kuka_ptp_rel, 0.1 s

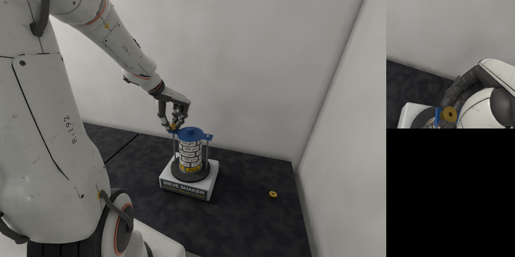R joints -26 -4 126 -52 42 58, 539 155 305, -1 0 -100, 97 -25 -1, 22, tips 22 45 176, 33 87 177, 9 89 177, -14 60 80, -31 60 73. Torso joints 583. Base. Camera -13 -227 671, 77 39 -50, 45 -89 0

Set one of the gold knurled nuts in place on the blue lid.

PTP_REL {A1 -2.12, A2 2.23, A3 -2.45, A4 -3.67, A5 7.96, A6 7.52}
GRIP(6.8)
